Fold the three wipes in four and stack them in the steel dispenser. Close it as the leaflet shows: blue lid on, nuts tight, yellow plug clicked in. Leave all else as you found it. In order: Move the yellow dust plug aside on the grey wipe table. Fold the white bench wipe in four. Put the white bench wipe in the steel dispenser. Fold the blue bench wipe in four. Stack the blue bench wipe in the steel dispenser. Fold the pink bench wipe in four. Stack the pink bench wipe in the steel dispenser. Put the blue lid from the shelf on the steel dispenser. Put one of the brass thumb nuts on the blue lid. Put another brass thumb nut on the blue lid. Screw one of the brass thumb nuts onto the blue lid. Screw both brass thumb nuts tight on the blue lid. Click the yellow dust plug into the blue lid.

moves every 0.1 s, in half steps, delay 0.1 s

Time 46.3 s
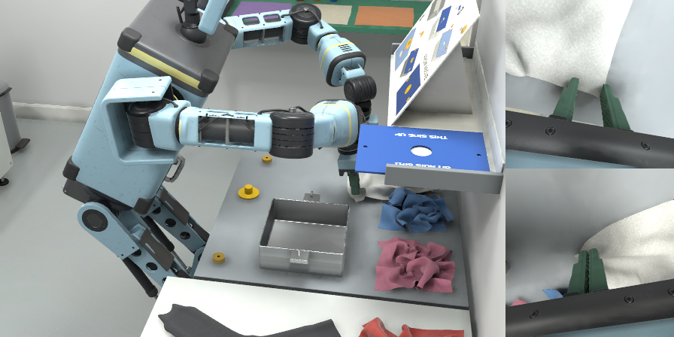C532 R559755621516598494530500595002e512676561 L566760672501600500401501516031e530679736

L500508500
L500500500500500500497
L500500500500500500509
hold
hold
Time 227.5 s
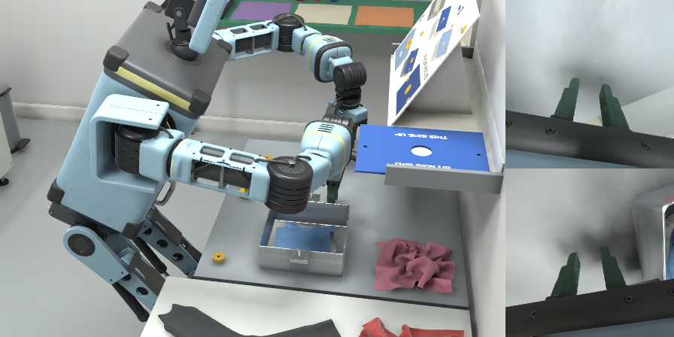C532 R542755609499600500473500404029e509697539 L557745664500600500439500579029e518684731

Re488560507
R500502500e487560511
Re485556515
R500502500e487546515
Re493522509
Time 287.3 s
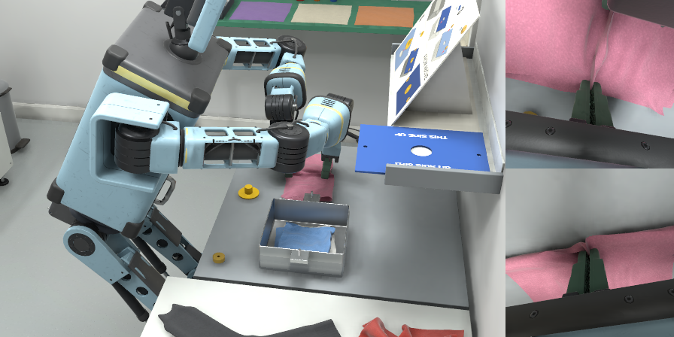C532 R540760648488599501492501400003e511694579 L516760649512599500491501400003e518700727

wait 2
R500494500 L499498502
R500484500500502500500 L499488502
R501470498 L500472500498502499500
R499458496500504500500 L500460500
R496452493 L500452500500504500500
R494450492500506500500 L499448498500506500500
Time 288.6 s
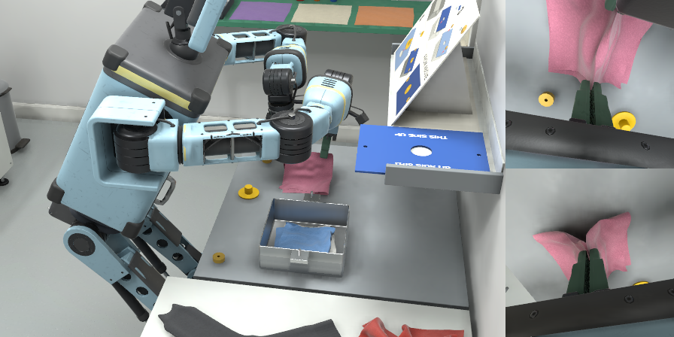C532 R538739644488599502483500402003e513684572 L515740649512599498483500401003e520689727

R488454478500518500500 L492456492500518500500
R486456475500522500500 L490458491502520501500
R480458474500522500500 L486458490502522501500
R478458469500522500500 L485458487500524500500
R474462466499524502500 L485462485500524500500
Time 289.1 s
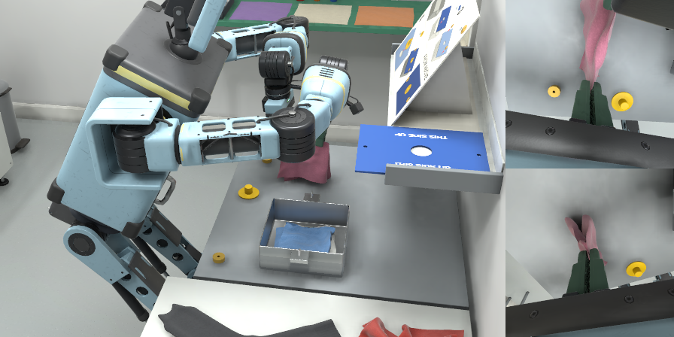C532 R534727638489599504465500406003e513677563 L512727646511599496465500406003e521682724

R472470465499526502500 L484472483500524500500
R473478463500526500500 L484478483499526502500
R471486463499528502500 L484486483499528502500
R469492462497528503500 L483492481498528501500
R467494462497528503500 L483494479498530501500
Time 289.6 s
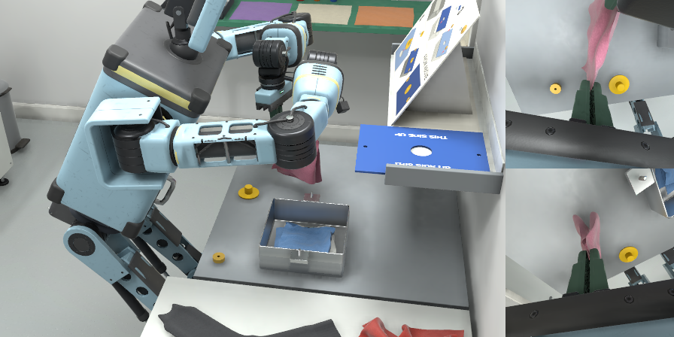C532 R526719627490599507440500420003e512673547 L507719641509599493441499419003e524678718

R466494459497530503500 L483496479497530503500
R464496459497530503500 L482496476497530503500e507496483
R464498459497530503500 L482496474496530505500
R464498459496530505500 L483498472496530505500
R464498459496530507500 L485498473496530505500
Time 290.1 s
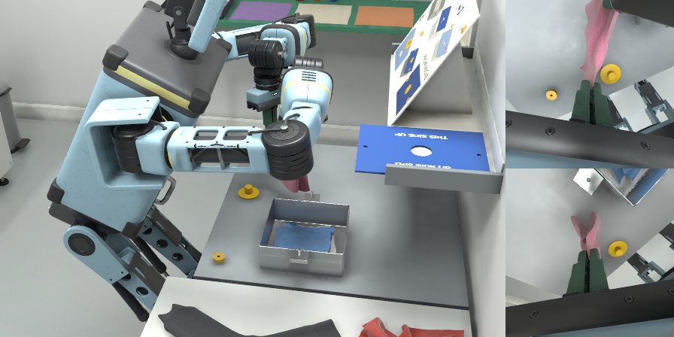C532 R517718617490599507422496438003e509672537 L503718636504599488422496437003e525678714

R464498459496530507500 L485498471494530507500
R464498457496530507500 L486500469496530507500
R463500456495530509500 L486500467496530507500
R462500458497530510500 L486500467497530510500
R461500460497530510500 L487500465497530510500
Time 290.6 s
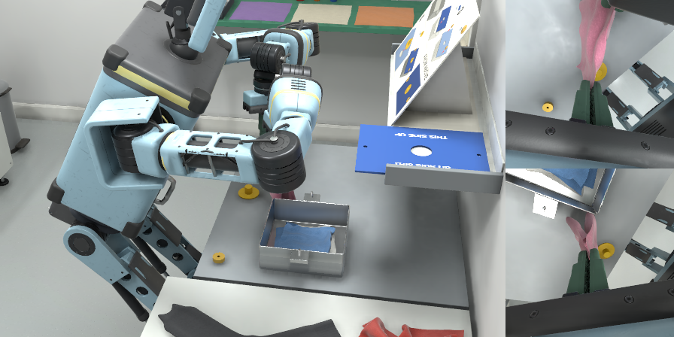C532 R506717604484599507407488466003e503671522 L498718626493598484407487465003e528682705

R464500459497528512500 L488500463497528510500
R464500459497526512500 L488500463497526510500
R466500459499524510500 L488500461497526510500
R468500458499524510500e462488452 L489500459497524510500
R471500454499522510500e454466450 L489500457499522510500
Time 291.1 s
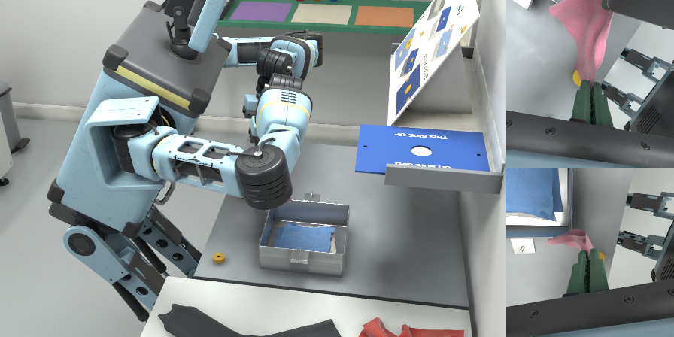C532 R497717594478597510403480488003e496672512 L495718617481597486403479488003e530685696

R476500454500518508500e449466452 L491500458500520508500
R480500453500516508500e450482455 L492500456498516506500
R480504453500516508500e452498457 L492504454500514506500
R481504451500514506500 L495504453500512506500
R483504449501512504500 L496502449500512506500
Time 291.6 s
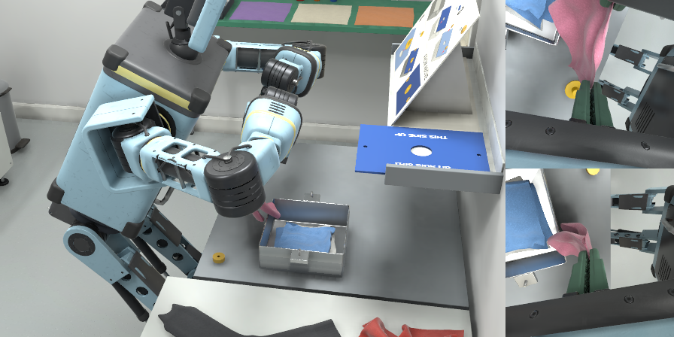C532 R491718581472595514404471506003e483666499 L492718605471595490404471506003e530687683

R483506449500510506500 L496506449500510506500
R487506451498510506500 L496506449499510504500
R490506456498508506500 L497506453499510504500
R493504467499506504500 L500504465
R496502478499504502500 L500502477499504502500
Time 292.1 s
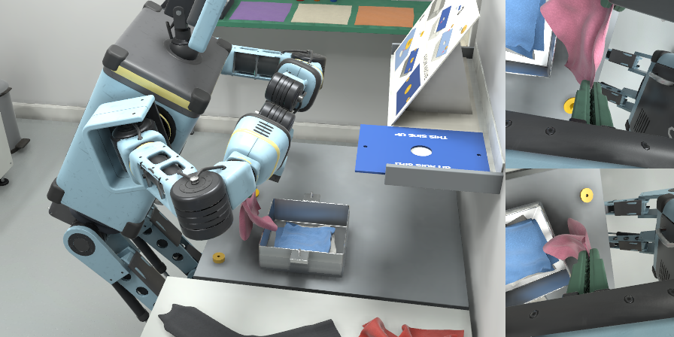C532 R487719568469594518407467516003e469670489 L491720592465593493407466516003e528688668

R499500489 L501502490
hold
L500500500
hold
hold
